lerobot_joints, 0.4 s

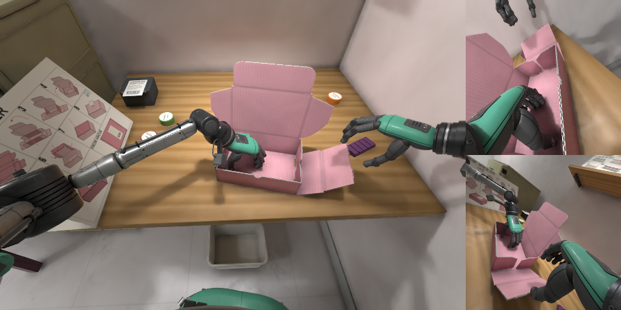R joints 11 43 4 107 89 -68 -38, 478 -234 157, 15 38 -91, 61 69 39, 62, tips 15 9 125, 21 83 126, 4 87 125, -13 87 122, -28 86 109. L joints 50 33 -60 89 69 -56 -28, 495 33 17, 2 0 -100, -35 94 -1, 63, tips 15 -6 124, 21 -83 125, 4 -84 125, -13 -85 122, -28 -87 109. Torso joints 279. Base. Head 8 45. Camera 114 11 529, 63 10 -77, 15 -99 -1
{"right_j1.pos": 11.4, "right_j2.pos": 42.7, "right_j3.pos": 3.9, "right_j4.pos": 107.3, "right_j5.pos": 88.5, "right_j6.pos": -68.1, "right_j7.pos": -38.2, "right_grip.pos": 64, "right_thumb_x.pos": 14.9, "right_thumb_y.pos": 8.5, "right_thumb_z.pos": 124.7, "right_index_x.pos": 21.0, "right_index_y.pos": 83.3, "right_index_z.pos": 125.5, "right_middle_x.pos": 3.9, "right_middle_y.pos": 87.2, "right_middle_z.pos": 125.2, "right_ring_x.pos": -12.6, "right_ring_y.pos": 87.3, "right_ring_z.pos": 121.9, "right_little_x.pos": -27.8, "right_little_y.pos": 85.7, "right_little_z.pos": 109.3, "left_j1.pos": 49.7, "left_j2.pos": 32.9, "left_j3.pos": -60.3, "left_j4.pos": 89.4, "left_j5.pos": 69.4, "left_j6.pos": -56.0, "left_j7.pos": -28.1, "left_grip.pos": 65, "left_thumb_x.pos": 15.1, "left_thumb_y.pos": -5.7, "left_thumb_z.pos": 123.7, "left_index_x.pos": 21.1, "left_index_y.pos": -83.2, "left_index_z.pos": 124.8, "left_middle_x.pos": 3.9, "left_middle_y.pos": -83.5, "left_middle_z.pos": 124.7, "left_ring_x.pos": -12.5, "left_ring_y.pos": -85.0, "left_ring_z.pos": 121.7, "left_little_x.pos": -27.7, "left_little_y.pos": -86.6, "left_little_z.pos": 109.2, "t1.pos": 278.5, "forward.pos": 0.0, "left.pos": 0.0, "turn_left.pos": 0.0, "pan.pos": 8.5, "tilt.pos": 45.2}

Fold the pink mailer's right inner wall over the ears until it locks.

{"right_j1.pos": 7.3, "right_j2.pos": 36.6, "right_j3.pos": 11.5, "right_j4.pos": 88.1, "right_j5.pos": 103.4, "right_j6.pos": -74.0, "right_j7.pos": -62.0, "right_grip.pos": 33, "right_thumb_x.pos": 14.9, "right_thumb_y.pos": 24.5, "right_thumb_z.pos": 124.7, "right_index_x.pos": 20.9, "right_index_y.pos": 70.1, "right_index_z.pos": 125.5, "right_middle_x.pos": 3.9, "right_middle_y.pos": 71.4, "right_middle_z.pos": 125.3, "right_ring_x.pos": -12.6, "right_ring_y.pos": 71.8, "right_ring_z.pos": 121.9, "right_little_x.pos": -27.8, "right_little_y.pos": 72.6, "right_little_z.pos": 109.3, "left_j1.pos": 48.5, "left_j2.pos": 32.8, "left_j3.pos": -60.6, "left_j4.pos": 87.7, "left_j5.pos": 69.7, "left_j6.pos": -54.3, "left_j7.pos": -30.1, "left_grip.pos": 61, "left_thumb_x.pos": 15.2, "left_thumb_y.pos": -10.7, "left_thumb_z.pos": 124.0, "left_index_x.pos": 20.4, "left_index_y.pos": -83.1, "left_index_z.pos": 125.1, "left_middle_x.pos": 3.8, "left_middle_y.pos": -83.8, "left_middle_z.pos": 125.1, "left_ring_x.pos": -12.5, "left_ring_y.pos": -85.1, "left_ring_z.pos": 121.7, "left_little_x.pos": -27.1, "left_little_y.pos": -86.2, "left_little_z.pos": 109.2, "t1.pos": 277.7, "forward.pos": 0.0, "left.pos": 0.0, "turn_left.pos": 0.0, "pan.pos": 8.4, "tilt.pos": 45.1}
